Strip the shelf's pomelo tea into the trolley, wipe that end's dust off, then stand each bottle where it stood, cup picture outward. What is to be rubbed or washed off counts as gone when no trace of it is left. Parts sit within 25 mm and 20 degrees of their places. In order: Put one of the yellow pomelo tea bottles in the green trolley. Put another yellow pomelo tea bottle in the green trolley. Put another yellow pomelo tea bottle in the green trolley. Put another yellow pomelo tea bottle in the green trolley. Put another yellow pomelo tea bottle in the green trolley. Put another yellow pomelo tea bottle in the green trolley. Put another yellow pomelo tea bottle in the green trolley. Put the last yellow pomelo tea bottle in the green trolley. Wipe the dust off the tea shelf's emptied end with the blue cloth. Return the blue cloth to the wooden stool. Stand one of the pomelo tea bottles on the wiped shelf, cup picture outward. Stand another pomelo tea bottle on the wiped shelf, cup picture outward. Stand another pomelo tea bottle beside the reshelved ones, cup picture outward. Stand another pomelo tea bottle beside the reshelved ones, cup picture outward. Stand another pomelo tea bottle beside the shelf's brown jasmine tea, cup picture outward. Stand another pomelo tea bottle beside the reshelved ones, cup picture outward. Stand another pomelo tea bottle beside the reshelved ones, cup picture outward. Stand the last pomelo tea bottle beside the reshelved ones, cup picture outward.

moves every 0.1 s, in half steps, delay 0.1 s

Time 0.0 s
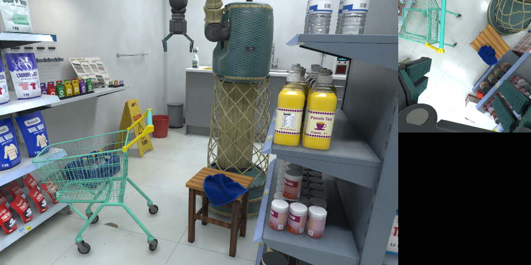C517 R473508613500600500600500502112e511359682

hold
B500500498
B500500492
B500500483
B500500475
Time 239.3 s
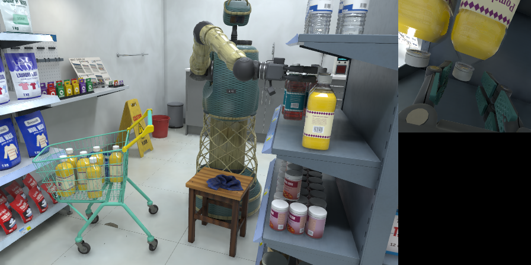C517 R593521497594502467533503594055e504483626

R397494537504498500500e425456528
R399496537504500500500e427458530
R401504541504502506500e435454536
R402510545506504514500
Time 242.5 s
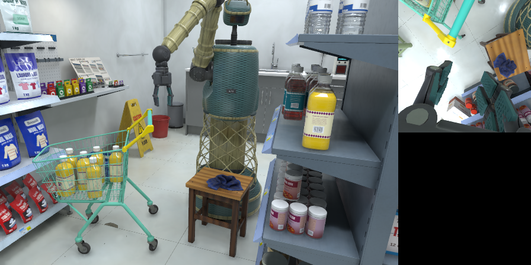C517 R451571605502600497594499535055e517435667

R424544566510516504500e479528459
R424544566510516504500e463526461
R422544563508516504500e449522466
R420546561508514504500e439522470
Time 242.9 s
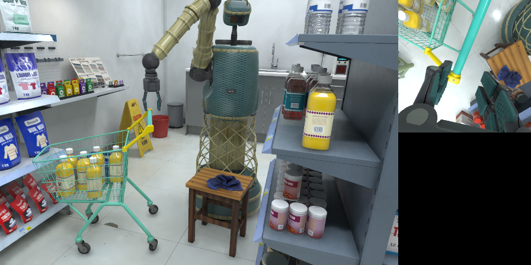C517 R437580618500600503597499525055e512439661

R420548561508514502500
R420546559506514502500
R420548559504514502500e421524479
R420548559504514502500e412524485
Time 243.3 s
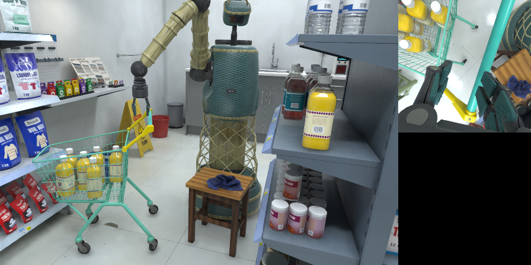C517 R418591633500600508599499513055e491445654

R420548557502514502500e412526487
R420548555502512502500e412530489
R420548555502512502500e408532493
R418550555500512502500e406534499
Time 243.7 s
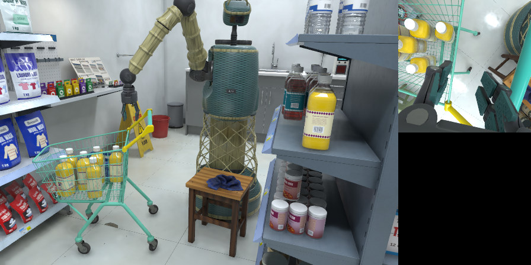C517 R402601644500600509600499504055e476449653

R418550553500512502500e406536503
R420550551500512502500e406538509
R424556548500510502500e406542511
R430566546498510502500
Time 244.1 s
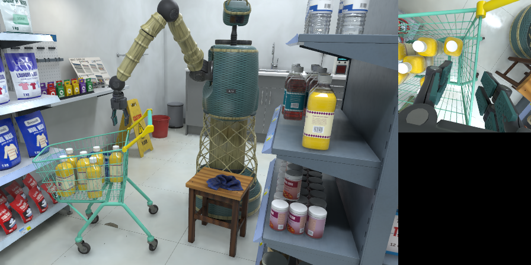C517 R384612656501600510600499495055e455457653

R443580538498508502500
R455590529500506502500e416564505
R473588517500504502500
R488576508
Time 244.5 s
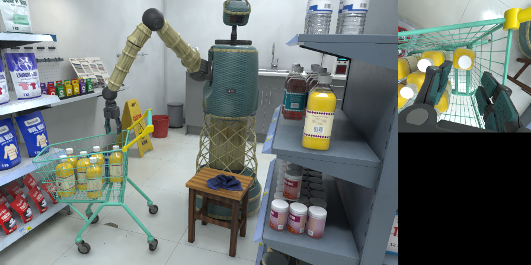C517 R370632665502600509599500488055e431473655

R496552504
R502530500
R502514500
hold
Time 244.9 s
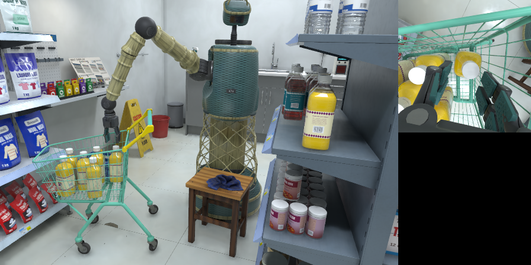C517 R369642666501600509599500488055e427480654

hold
hold
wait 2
R502498498
R502500496
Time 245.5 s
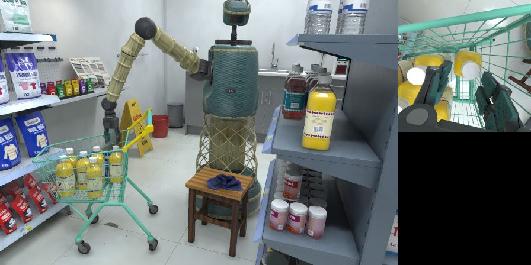C517 R369643665501600509599500488055e427479654

hold
hold
hold
R506506498500502500500e494502504
R512518498500504500500
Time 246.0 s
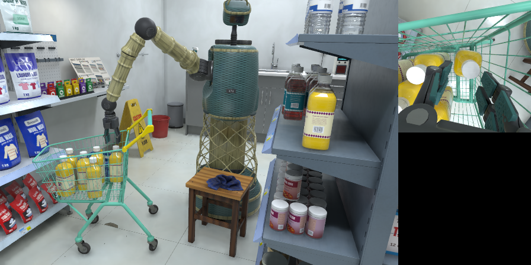C517 R370643665501600509599500488055e427480654

R514534498500504500500
R512548498
R508554498500502500500
R502550500e472538503
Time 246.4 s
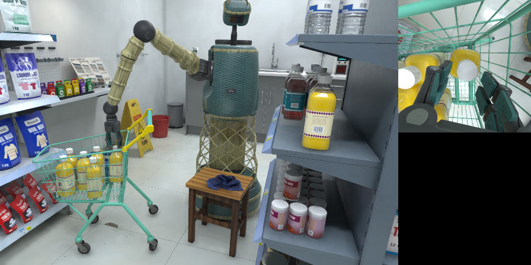C517 R372650664501600509599500486055e425484653

R502538500
R500526500
R502512500
hold
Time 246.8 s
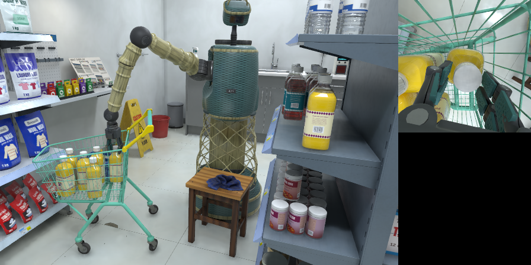C517 R372659664501600509599500485055e420492653

hold
R500498500
R500498500500500500460
R500498500500500500460
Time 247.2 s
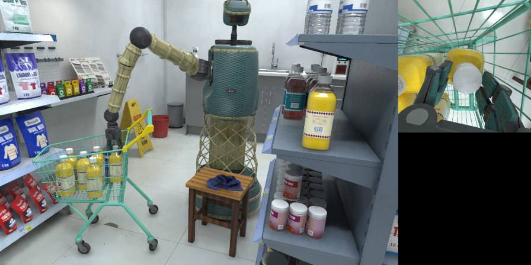C517 R372660664501600509599500485055e420492653

R502498500500500500460
R502500498500500500461
hold
R500500500
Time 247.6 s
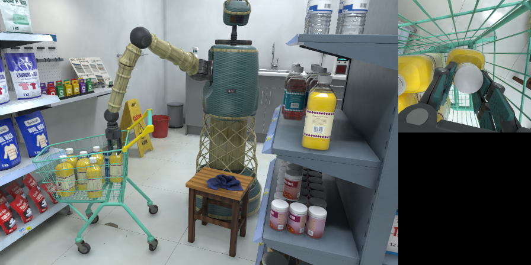C517 R372659664501600509599500485039e420492653

hold
hold
R500498498
R500492500
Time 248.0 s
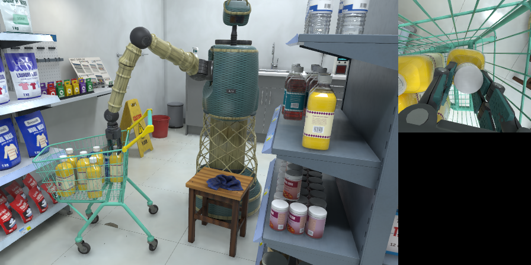C517 R372659664501600509599500485039e420492653

R500484500
R500466500
R502446500e522460503
R504422498
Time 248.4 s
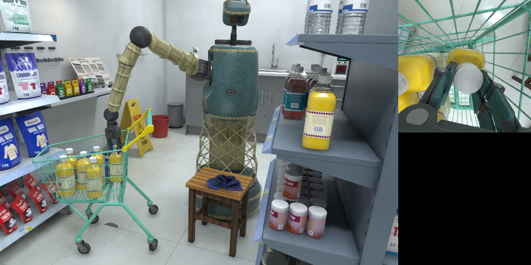C517 R372656664502600508599499485039e422487654

R504406500
R502396500e552434502
R502390502e554432508
R500384500
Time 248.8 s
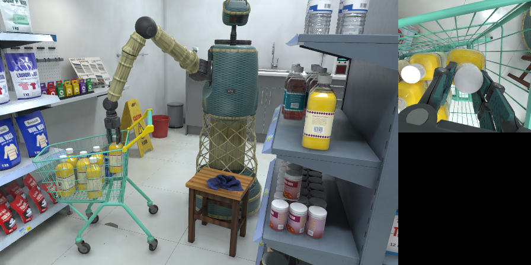C517 R372637664502600508599499485039e432472656

R498384500
R500384500e568438506
R502382500e566438514
R502380502e570444512
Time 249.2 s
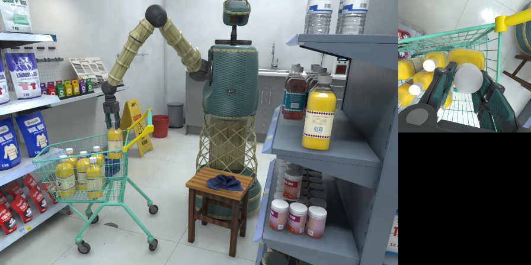C517 R372613664502600508599499485039e446458658

R500382500
R502382498e582468489
R506382494500498502500e582470491
R517386481496494504500e578460509
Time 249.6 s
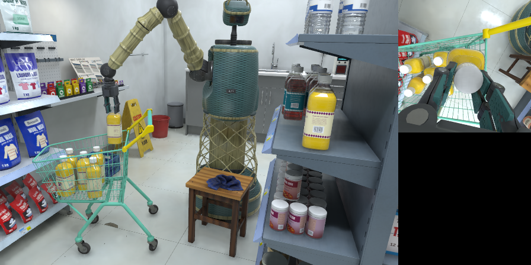C517 R373588664502600508599499485039e462448658

R529394467494490504500e575452524
R546410451490486504500e573452532
R558426436486482502500e569452538
R564434428484480501500e563456542
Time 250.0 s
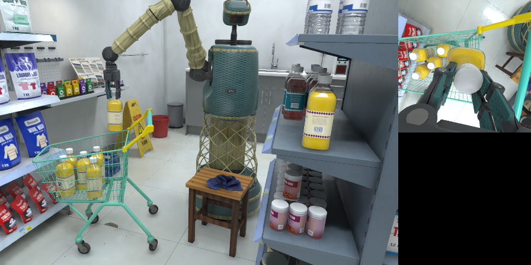C517 R378570657500600503600500491039e474440663

R568438426482480499500e561460540
R568440426482480499500e569476520
R568442426482480499500e566482516
R571444424482478499500e553476532
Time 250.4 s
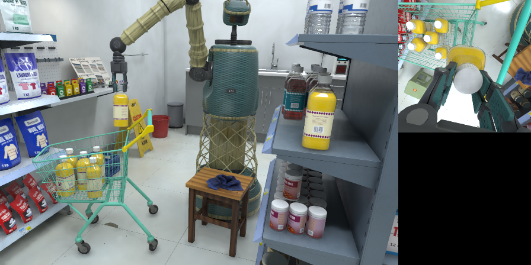C517 R393558642501600490600499506039e489432670

R570444426480480499500e541472543
R568442428480480497500e531472545
R570444426480480495500e523474545
R571448424478482495500e517476545
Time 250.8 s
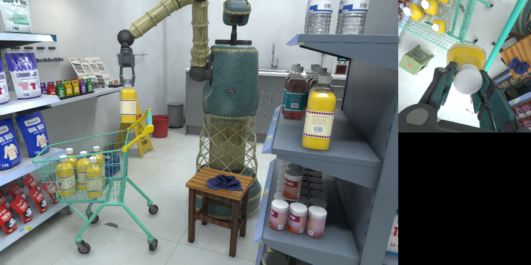C517 R408548625505597478598500522039e499427677

R573448424478482495500e513480542
R575446424478482491500e503480540
R574450426478482491500e499484534
R575454424478482491500e497488528
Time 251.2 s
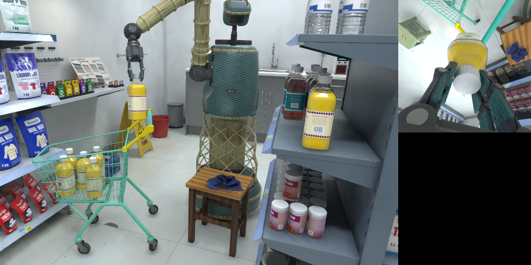C517 R423538609514593465594500535039e502423686

R577456422478484491500e491490526
R579458423478484491500e483490523
R578462427476484489500
R578464427474486487500
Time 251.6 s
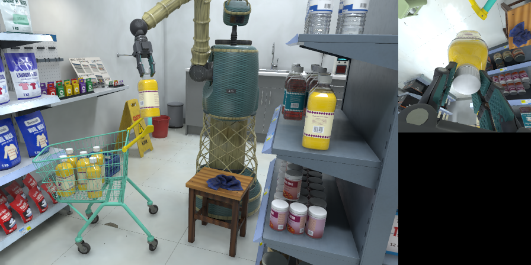C517 R442530590526585454588500548039e501420691

R579470425474488485500
R581474425476488485500e460500503
R583476423477488483500e454504496
R581478425481488483500e458510487
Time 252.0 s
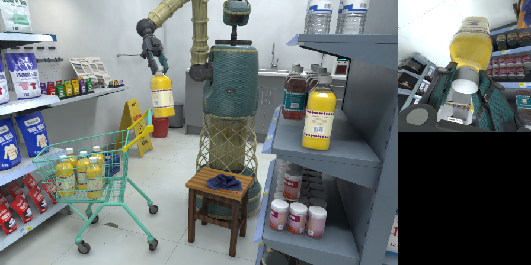C517 R457525575536575444583501555039e497420691

R579480425482488485500e463514475
R579480421480488485500e463518469
R579482421481486483500e461522463
R577482420483486483500e459528457
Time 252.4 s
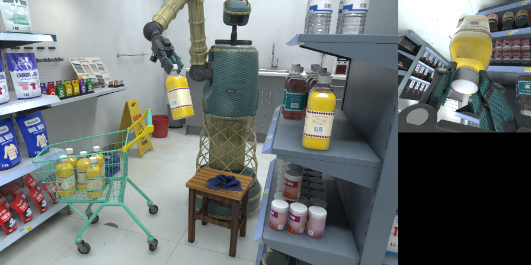C517 R477523556551561439577501564039e488424684

R575484420483486483500
R575484420483488483500
R575484418483488481500
R573484418483486481500
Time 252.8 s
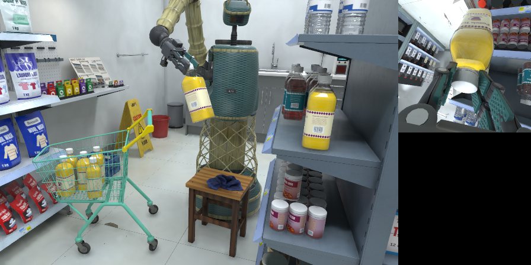C517 R492521540561550439571500571039e485430675

R571488418485486483500
R573488416485488483500e478558431
R575486416485488481500
R571486416487486482500
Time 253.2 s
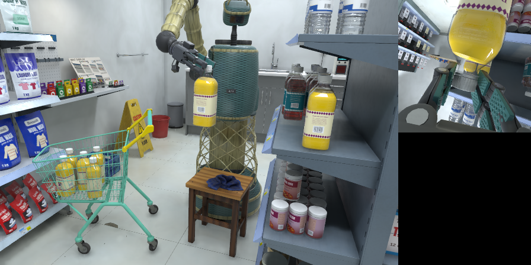C517 R510520520573536442562501579039e482444657

R571490416489486484500
R571492418489486484500
R569490422489488484500
R564490434491492484500
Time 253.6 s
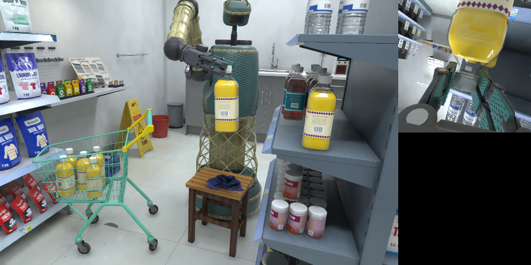C517 R524519504582524448553500585039e484457644

R562490448491494484500
R555490466492498486500
R545492477494500488500
R528492489494500492500e498520486
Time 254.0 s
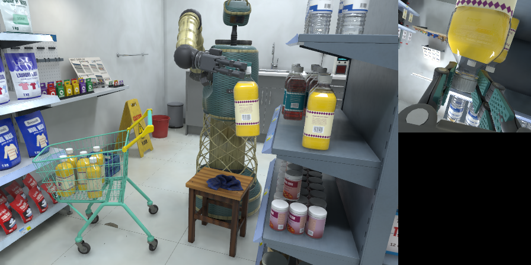C517 R538519492587514452549500587039e488470633

R516492495496500494500e494512492
R504490498
hold
hold
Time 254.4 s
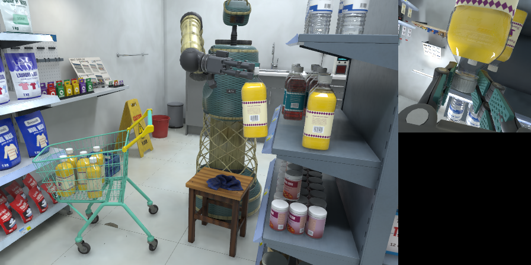C517 R542519489587510452548500587039e489473631

R500494502498500496500
hold
R502494502
R506492500498502500500
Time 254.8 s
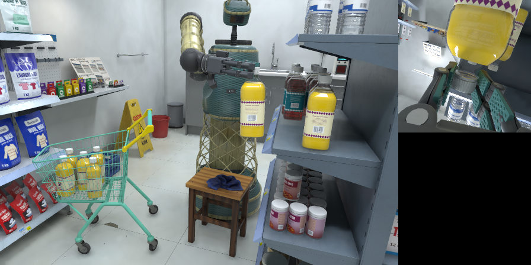C517 R542519489587509452549500587039e489474631

R512494498500504502500
R522496497502508502500
R536498491502510504500
R552498486502510504500
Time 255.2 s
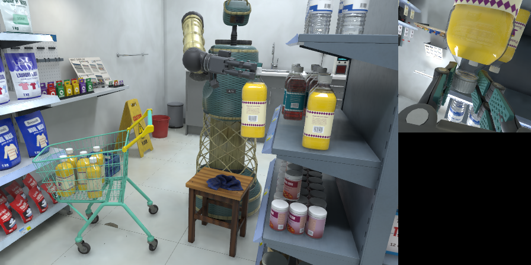C517 R545519489585511449551500586039e491472632

R565498482504508502500
R573498480502504500500
R575498478
R567498478
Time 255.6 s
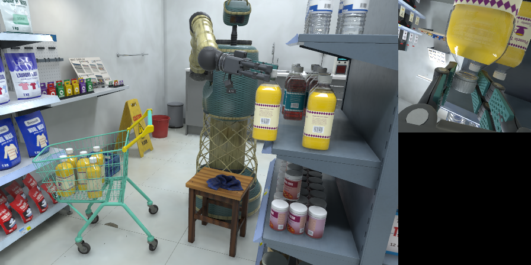C517 R560520484582515445556500583039e504476630

R557498482
R540500489
R530504493e512518490
R516504497e502512494
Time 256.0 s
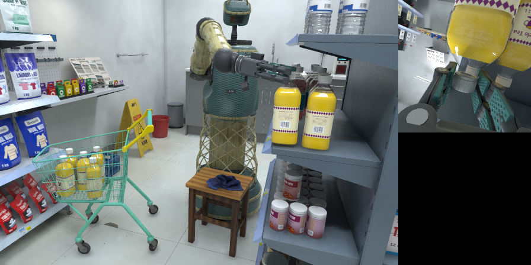C517 R570522480582515445556500583039e509480627

R506506500e500508496
R502506502e500506498
Re500504498
hold
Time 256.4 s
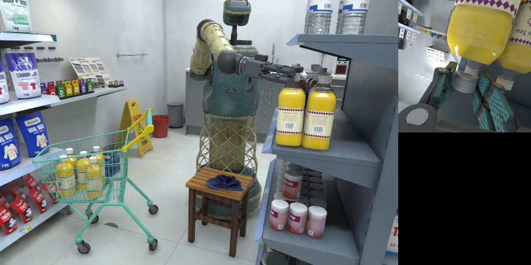C517 R573522479582513444556501583039e510482626

hold
R500510502504500502516
hold
hold
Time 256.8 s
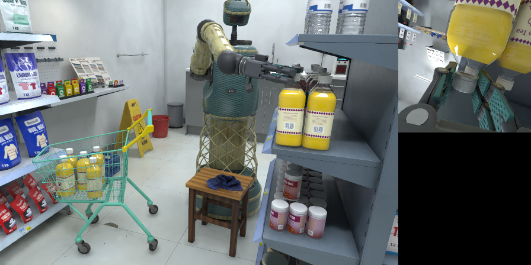C517 R573523479582514445556501583046e510482626

hold
R500500500500500500500
hold
R498500502
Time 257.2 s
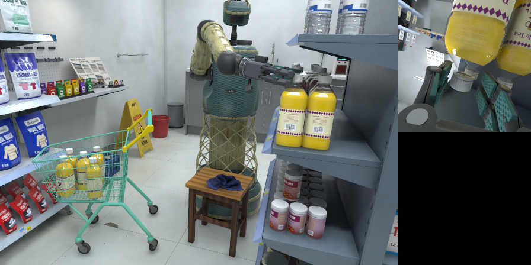C517 R573523479582515445556500583055e510482626

R490498508
R479494515
R459490527
R439488538
